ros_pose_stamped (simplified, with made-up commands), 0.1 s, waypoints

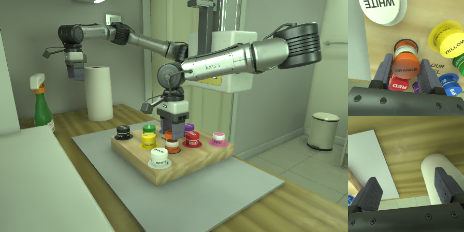R 642 -224 238, 0 0 -100, 1 -100 0, 94. L 497 291 114, 0 0 -100, 1 -100 0, 45. Base. Camera 878 828 366, -56 -78 -29, -81 58 1
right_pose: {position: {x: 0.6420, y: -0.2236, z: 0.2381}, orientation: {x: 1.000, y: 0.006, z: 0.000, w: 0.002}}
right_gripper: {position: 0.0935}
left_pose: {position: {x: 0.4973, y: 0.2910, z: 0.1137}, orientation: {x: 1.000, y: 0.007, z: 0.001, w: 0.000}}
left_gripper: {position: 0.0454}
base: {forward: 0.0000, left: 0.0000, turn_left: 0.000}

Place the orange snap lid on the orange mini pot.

right_pose: {position: {x: 0.6416, y: -0.2235, z: 0.2390}, orientation: {x: 1.000, y: 0.006, z: 0.000, w: 0.002}}
left_pose: {position: {x: 0.4971, y: 0.2919, z: 0.1058}, orientation: {x: 1.000, y: 0.007, z: 0.002, w: 0.002}}
left_gripper: {position: 0.0365}
base: {forward: -0.0002, left: 0.0000, turn_left: 0.000}
